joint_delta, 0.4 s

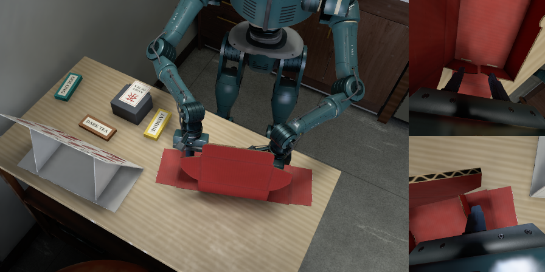R joints 55 23 -57 74 44 -81 36, 599 -152 99, 31 2 -95, 8 -100 1, 0. L joints 57 18 -59 68 54 -92 -45, 550 124 80, 2 -2 -100, -100 -8 -2, 55. Torso joints 459. Base. Camera 1303 65 1314, -56 -13 -82, -25 97 1

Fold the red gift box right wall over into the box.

R490587524487560501454500 L495494496481499510491501
